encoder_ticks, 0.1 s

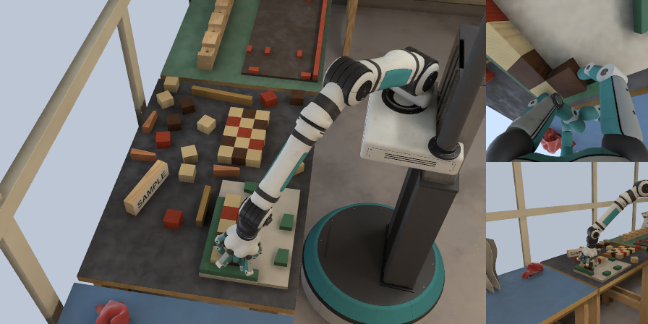R joints -57 58 77 -18 37 -24, 467 539 64, 24 2 -97, -9 100 0, 39, tips 0 28 100, 39 -12 146, 16 22 109, -16 22 109, -39 -12 147. Torso joints 771. Base. Camera 220 1347 1467, 17 -63 -76, -97 -25 -1
1401,2712,2924,1842,2471,1772,39,0,28,100,39,-12,146,16,22,109,-16,22,109,-39,-12,147,771,0,0,2048

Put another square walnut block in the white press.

1403,2697,2928,1875,2487,1742,39,0,28,100,39,-12,146,16,22,109,-16,22,109,-39,-13,147,771,0,0,2048
